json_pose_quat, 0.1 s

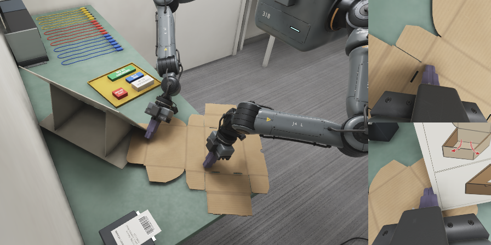R 604 -66 860, 68 34 -65, 44 -90 0, 0. L 481 151 840, 38 -9 -92, -23 -97 0, 0. Base. Camera 891 580 1622, -41 -59 -70, -84 54 3
{"right": {"position": [0.604, -0.066, 0.860], "rotation": [0.096, -0.885, -0.205, -0.406], "gripper": 0.000}, "left": {"position": [0.481, 0.151, 0.840], "rotation": [0.021, 0.974, -0.113, 0.195], "gripper": 0.000}, "base": [0.000, 0.000, 0.000]}

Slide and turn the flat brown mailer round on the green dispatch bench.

{"right": {"position": [0.604, -0.066, 0.859], "rotation": [0.096, -0.886, -0.206, -0.405], "gripper": 0.005}, "left": {"position": [0.481, 0.151, 0.839]}}
